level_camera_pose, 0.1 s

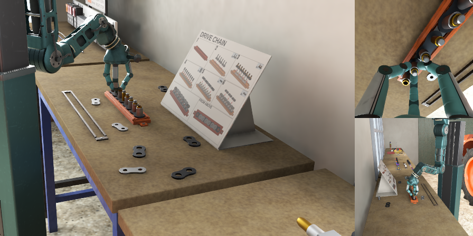R -198 503 1625, 2 100 -1, -88 1 -48, 18, tips 0 -15 153, 15 9 152, -16 9 152. Base. Camera 551, 1 35 94, 100 -4 0
R451626656502600499412501452018t500500500i500500500m500500500 B500500500

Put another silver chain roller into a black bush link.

R451626656502600499412501452020t500498500i501500500m498501500
